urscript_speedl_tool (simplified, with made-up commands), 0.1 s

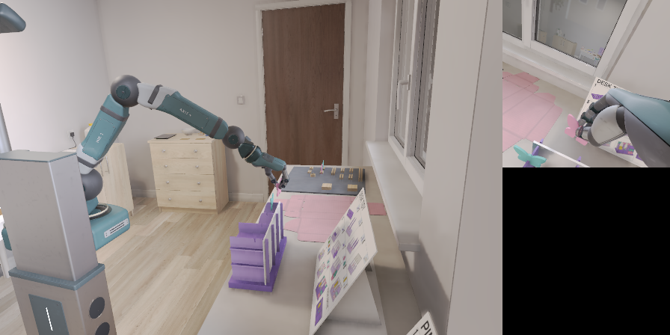R 76 397 1157, 17 94 30, 94 -7 -33, 0, tips 16 40 124, 22 53 125, 4 53 125. Base. Camera 669, -1 28 96, 100 5 0

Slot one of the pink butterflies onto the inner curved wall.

speedl(in_tool([0.000, 0.000, 0.000, 0.00, 0.00, 0.00]), a=5)
rq_move(254)
set_thumb([0.000, 0.000, 0.000])
set_index([0.000, 0.000, 0.000])
set_middle([0.000, 0.000, 0.000])
set_base([-0.057, 0.000, -0.01])
